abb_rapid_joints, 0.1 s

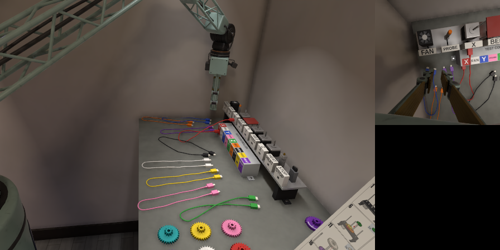R joints 4 57 63 -1 60 59, 1022 -75 117, -1 -1 -100, -89 -46 1, 26. Torso joints 166. Base. Camera -18 -588 573, 75 48 -45, 56 -82 8
MoveAbsJ [4.1,56.8,63.4,-0.7,60.3,58.6], vmax, fine, tool0;
g_MoveTo 25.9;
Set_torso [166.3];
Set_base [0.0,0.0,0.0];

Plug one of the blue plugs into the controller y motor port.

MoveAbsJ [3.7,57.4,63.0,-0.2,59.8,59.4], vmax, fine, tool0;
Set_base [0.0,0.1,0.0];
